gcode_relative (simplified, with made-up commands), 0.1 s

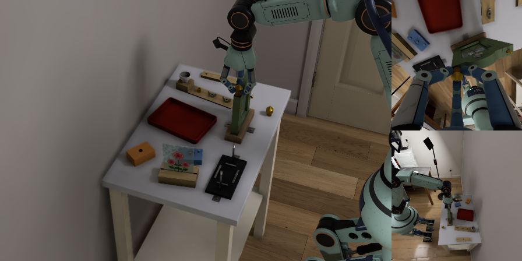R 463 21 205, 0 0 -100, -76 -65 0, 19, tips 0 -16 146, 15 9 146, -16 10 146. Base. Camera 43 1356 1315, 28 -68 -68, -92 -39 1

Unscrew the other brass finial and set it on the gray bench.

G91 G1 X0.0 Y0.1 Z0.5 A0.0 B0.0 C11.8 S4.4
M100 (thumb) 0.0 2.2 -0.7
M100 (index) -1.7 -0.8 -0.7
M100 (middle) 1.7 -1.0 -0.9
